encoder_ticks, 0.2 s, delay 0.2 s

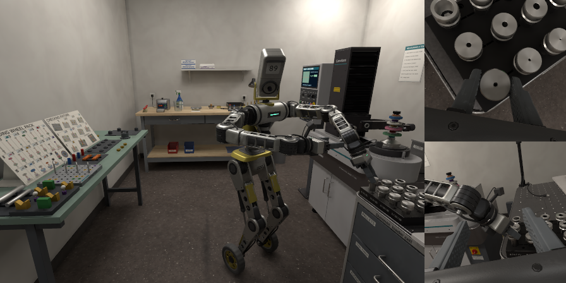R joints 81 59 -83 80 -4 49 -92, 566 -188 242, 34 94 -1, 94 -34 1, 70. L joints 94 -3 -112 48 -105 62 71, 666 19 60, 55 12 -82, 20 -98 -1, 38. Torso joints 406. Base. Camera 1000 -1112 501, -78 57 -27, 59 81 0
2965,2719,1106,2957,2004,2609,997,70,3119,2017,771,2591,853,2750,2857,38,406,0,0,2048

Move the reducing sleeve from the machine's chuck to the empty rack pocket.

2965,2720,1106,2959,2004,2609,997,70,3102,2012,764,2584,842,2737,2865,28,406,0,0,2048
